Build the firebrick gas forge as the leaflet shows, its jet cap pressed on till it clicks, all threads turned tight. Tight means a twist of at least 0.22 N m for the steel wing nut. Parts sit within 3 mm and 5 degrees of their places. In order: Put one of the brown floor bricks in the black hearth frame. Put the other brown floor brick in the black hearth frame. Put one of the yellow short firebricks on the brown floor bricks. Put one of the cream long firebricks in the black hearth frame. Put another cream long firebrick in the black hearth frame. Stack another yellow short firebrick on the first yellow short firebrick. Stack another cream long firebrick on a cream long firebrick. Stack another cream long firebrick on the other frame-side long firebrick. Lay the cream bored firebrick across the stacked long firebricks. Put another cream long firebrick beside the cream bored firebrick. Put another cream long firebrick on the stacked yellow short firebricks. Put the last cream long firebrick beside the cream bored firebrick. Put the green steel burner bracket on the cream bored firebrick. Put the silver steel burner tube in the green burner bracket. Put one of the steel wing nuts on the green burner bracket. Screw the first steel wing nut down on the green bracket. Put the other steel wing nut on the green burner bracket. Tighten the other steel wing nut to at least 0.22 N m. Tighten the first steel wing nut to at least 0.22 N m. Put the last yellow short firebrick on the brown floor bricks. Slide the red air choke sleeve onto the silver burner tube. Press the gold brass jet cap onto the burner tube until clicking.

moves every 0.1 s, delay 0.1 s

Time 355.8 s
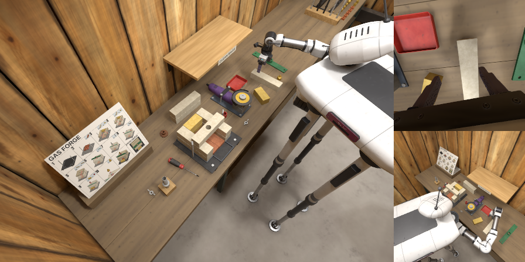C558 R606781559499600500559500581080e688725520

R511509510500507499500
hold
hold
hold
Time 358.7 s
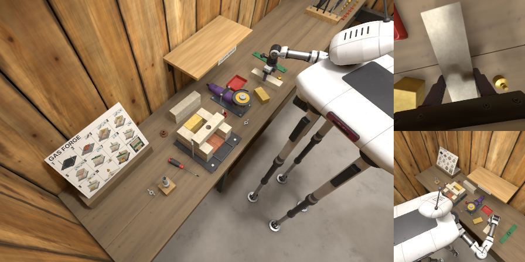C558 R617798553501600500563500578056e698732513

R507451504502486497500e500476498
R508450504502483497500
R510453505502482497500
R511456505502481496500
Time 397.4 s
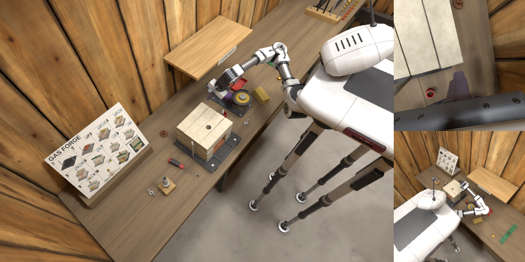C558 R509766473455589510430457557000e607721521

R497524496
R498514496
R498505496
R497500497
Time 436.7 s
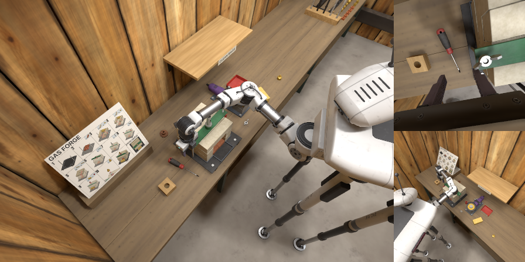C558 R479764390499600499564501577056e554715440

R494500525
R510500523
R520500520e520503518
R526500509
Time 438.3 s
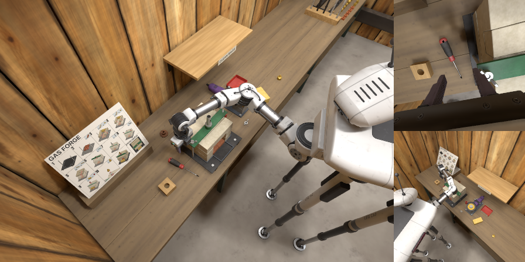C558 R475764395499600499564501577056e555715440

R519500522
R525500511
R527500497
R527500483e510500508
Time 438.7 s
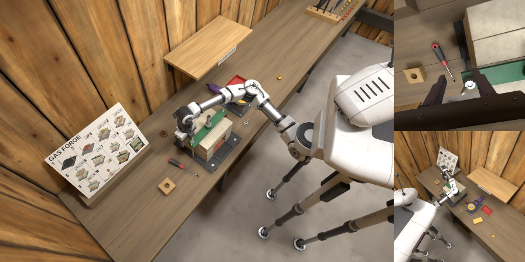C558 R483764402498600499564502577056e563715447

R523500474
R510500471
R495500474
R484500480
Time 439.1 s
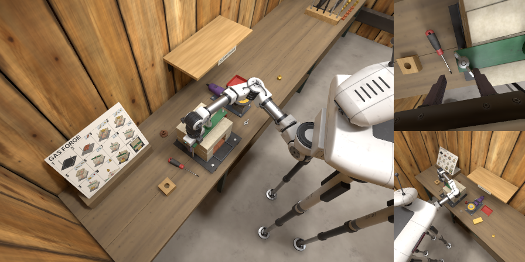C558 R490764392498600500564501577056e561714446

R478500489
R471500505
R467501520
R476501526
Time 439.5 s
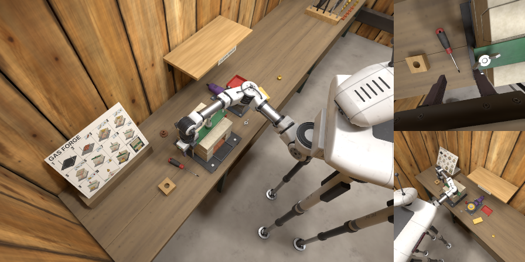C558 R480764390499600500564501577056e554715440

R490500523
R507500523
R519500523
R524500513
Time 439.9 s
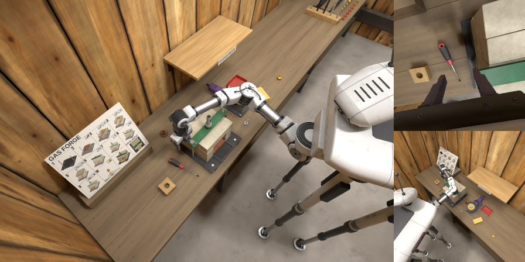C558 R478765400499600499564501577056e559715444

R525500499
R527500483
R526500474
R512500472
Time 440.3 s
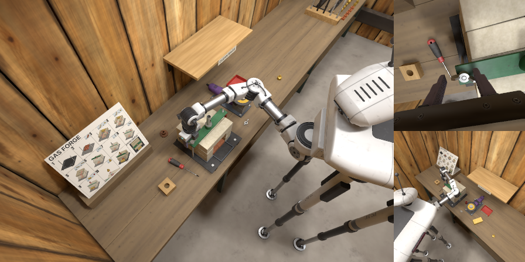C558 R488765398498600500564501577056e564714448

R496500475e485502489
R484501479
R478501487
R472500503
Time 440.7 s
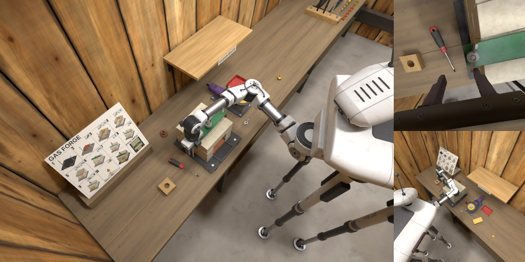C558 R486765388499600500564501577056e557715442

R469500517
R476501524
R488501524
R505500525
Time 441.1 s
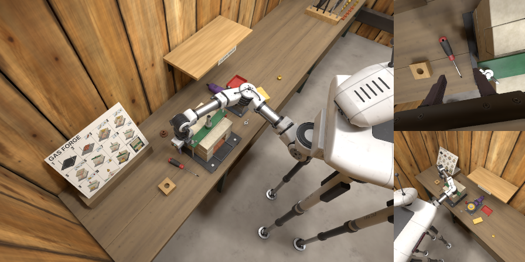C558 R476765395499600499564501577056e554716440

R517500524
R522500512
R521500499
R513500494
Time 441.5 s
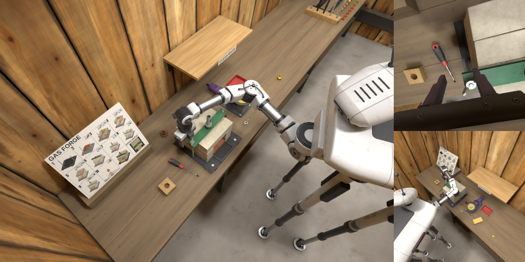C558 R482765402498600499564502577056e562715447

hold
hold
hold
R501488500
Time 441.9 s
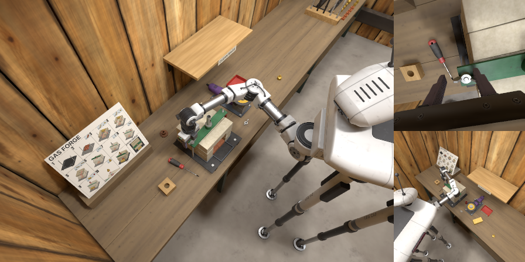C558 R484765401499600500564501577056e562715447

R503477499500501500489
R515473499502506499500
R530478499504510499500
R542486499505512499500
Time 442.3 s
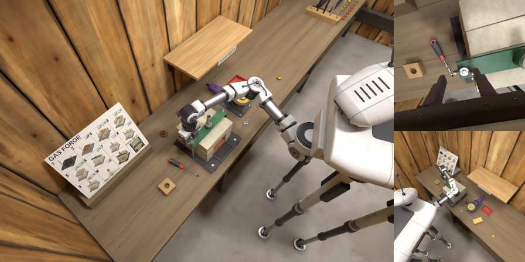C558 R489756400499600502568499573056e566709448

R547493498505512499500e526488512
R542499498504511498500
R532501499503508499500
R517501500502505499500
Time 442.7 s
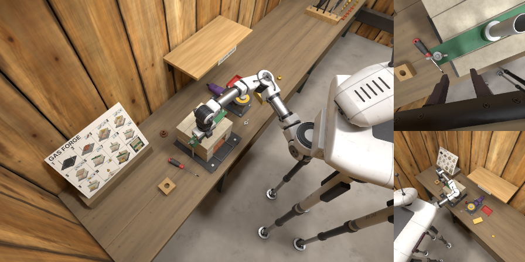C558 R507754400501600508579494561045e576704452

R506501500
hold
hold
B500500499
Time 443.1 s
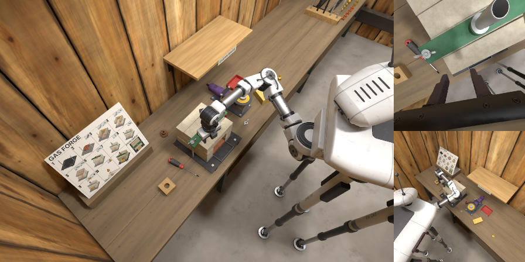C558 R509754400502600510581493558045e577704452

B496496491
B488490476
B480483460
B473478447
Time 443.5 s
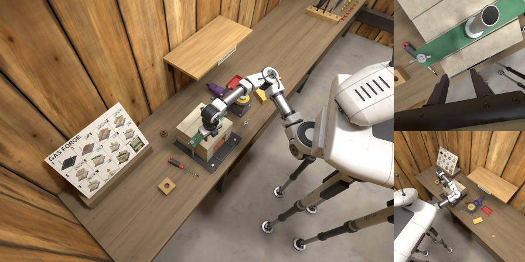C558 R515755408503599510583492555045e589704460

B469474438
B467473434
B468474436
B471477444
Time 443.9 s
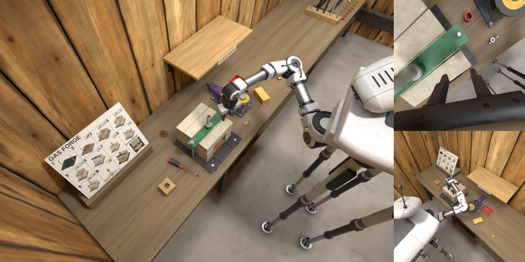C558 R544754442504600509592493538045e626704480

B477481455
B485488470
B494495486
hold
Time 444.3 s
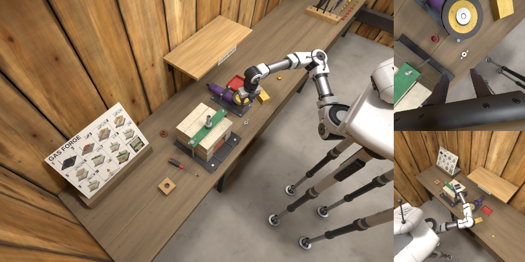C558 R566754460505600508596493527045e648704487

hold
hold
hold
hold
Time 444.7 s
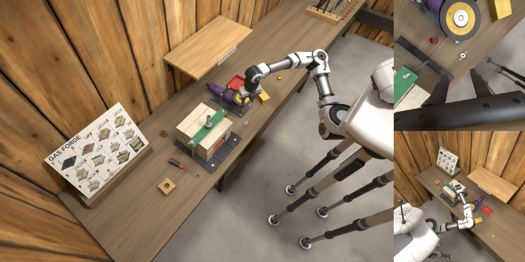C558 R565754460505600508596493527045e647704486

hold
R502512499501504500500
R504523497503509500500
R505530497504513501500
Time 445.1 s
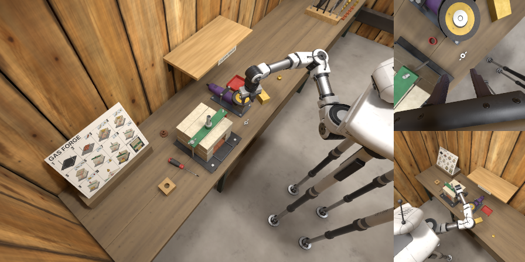C558 R566758460506599509597492523045e647704487

R505532496505515501500
R506532497505516501500
R506531497506516502500
R506531497506517502500
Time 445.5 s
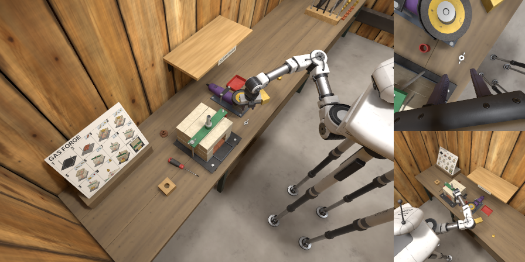C558 R568771459507599515600493501045e646706487

R505531497505517502500
R505531498505515502500
R505530499505514502500e493511502
R504526501504511502500
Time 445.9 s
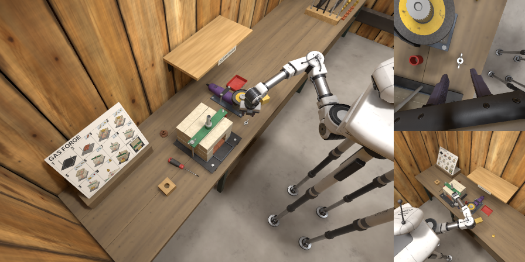C558 R570785458508597521597497477045e643709488

R503522502503508502500
R502513501
hold
hold
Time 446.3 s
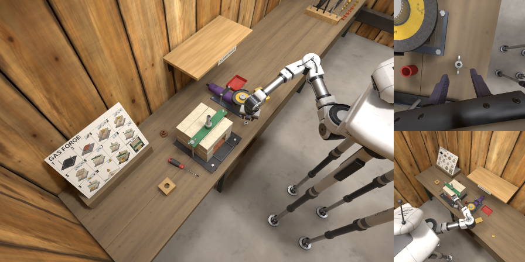C558 R571792458508597524594500467045e642712488

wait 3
R499499500
hold
hold
R500500500500501500500
